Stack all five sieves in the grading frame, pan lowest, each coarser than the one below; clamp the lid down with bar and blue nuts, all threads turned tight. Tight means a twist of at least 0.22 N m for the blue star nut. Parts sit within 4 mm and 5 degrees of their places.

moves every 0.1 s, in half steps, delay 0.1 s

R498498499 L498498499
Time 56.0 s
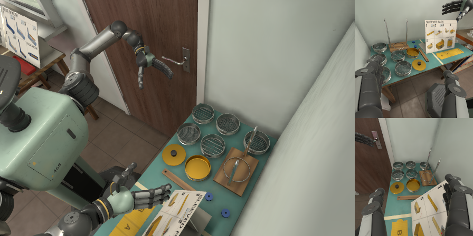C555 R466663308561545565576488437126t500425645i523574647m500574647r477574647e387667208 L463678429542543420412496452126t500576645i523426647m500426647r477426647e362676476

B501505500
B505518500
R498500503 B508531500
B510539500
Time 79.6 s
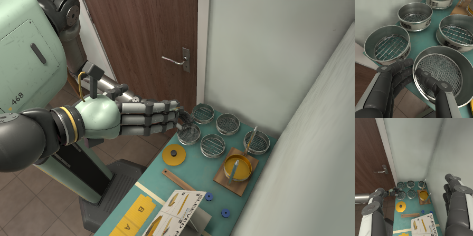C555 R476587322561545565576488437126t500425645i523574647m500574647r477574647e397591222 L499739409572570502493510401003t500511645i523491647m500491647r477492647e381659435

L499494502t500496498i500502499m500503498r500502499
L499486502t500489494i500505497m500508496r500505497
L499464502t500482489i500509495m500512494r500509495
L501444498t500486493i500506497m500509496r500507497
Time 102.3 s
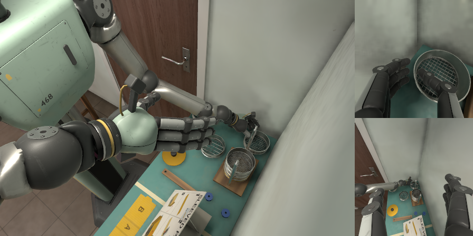C555 R494587313566545560571488430126t500425645i523574647m500574647r477574647e406591220 L581736394576565501493510401017t500518645i523484647m500483646r477484646e456661412

L497510501t500495500i500506500m500506500r500506500
Lt500494500i500506500m500506500r500506500
Li500506500m500506500r500506500
L499498502t500495500i500506500m500506500r500506500
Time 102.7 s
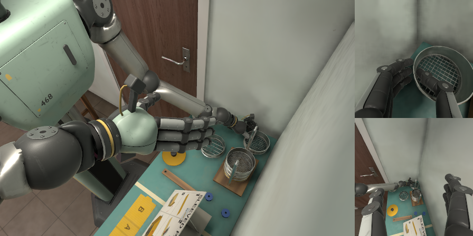C555 R494587313566545560571488430126t500425645i523574647m500574647r477574647e406591220 L581738394577564501493510401007t500513645i523490647m500489647r477489647e457660411

Lt500494500m500505500
Lt500495497i500502498m500503498r500503498
Lt500487494i500506497m500507496r500506497
L499494502t500481488i500509495m500512493r500509495
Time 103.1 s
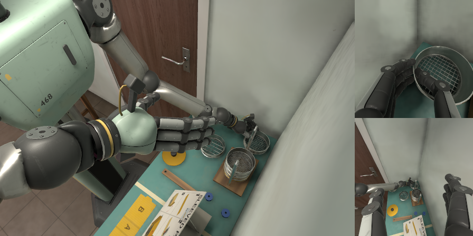C555 R494587313566545560571488430126t500425645i523574647m500574647r477574647e406591220 L581738394577564501493510401000t500510646i523495647m500492648r477495647e457660411

L499484502t500480488m500513493
L499458502t500480489i500509497m500514494r500510496
L495434504i500508497r500510495e476506523
L478422515e457510540
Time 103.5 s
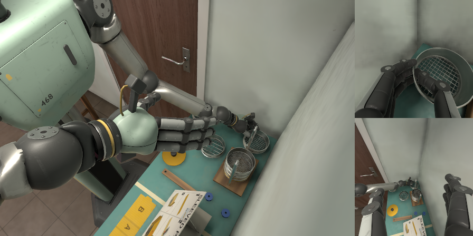C555 R494587313566545560571488430126t500425645i523574647m500574647r477574647e406591220 L581735394576565501493510401000t500508644i523497645m500492647r477496646e455661412

L455424532500502500500e438512550
L432442547498504499500e421508555
L418456553498506499500
L410460539500506500500
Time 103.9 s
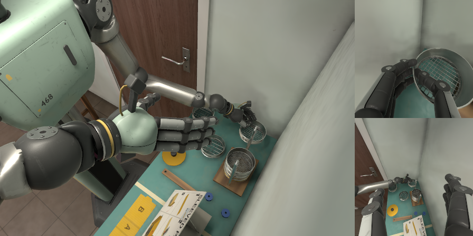C555 R494587313566545560571488430126t500425645i523574647m500574647r477574647e406591220 L572720399576565500492510401000t500508644i523498646m500492647r477496646e442663423

L411454512500506500500
L416452474500506500500e426494518
L428452439e444496501
L442454419498504499500
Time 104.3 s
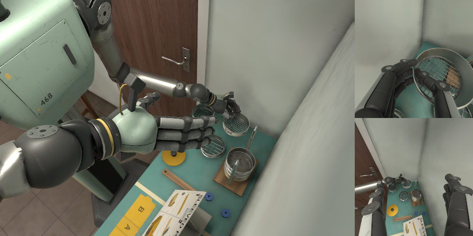C555 R494587314566545560571488430126t500425645i523574647m500574647r477574647e406591220 L553711402576565497487510401000t500508644i523498646m500492647r477496646e423662431

L449456412498506499500
L458460408501506498500
L467468404
L494488405500504500500i500506497m500515493e528512449
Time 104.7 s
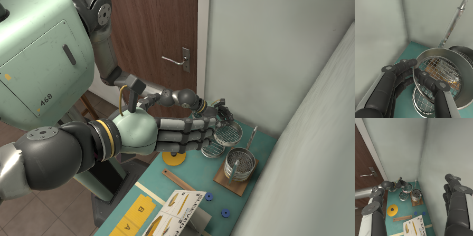C555 R494587313566545560571488430126t500425645i523574647m500574647r477574647e406591220 L542701384576564494484510402000t500508644i523498646m500492647r477496646e416663425

L520508411500506500500
L534522434500506500500
L532522463
L517512486
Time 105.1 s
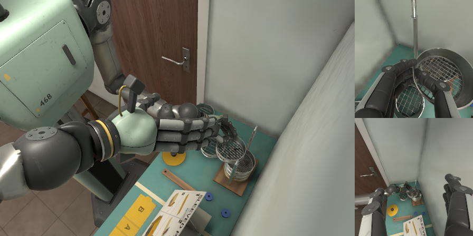C555 R494587313567545560571488430126t500425645i523574647m500574647r477574647e406591220 L544702365576564492480510403000t500508644i523498646m500493647r477496646e423665415

hold
hold
L498496503497500501500
hold
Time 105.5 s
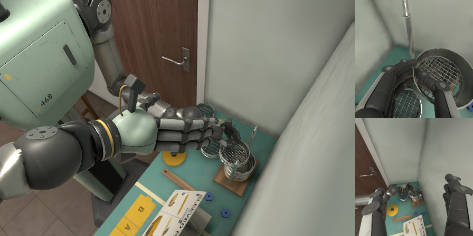C555 R494587313566545560571488430126t500425645i523574647m500574647r477574647e406591220 L546704363576564491480510403000t500508644i523498646m500493647r477496646e425665413

hold
hold
hold
B496499503
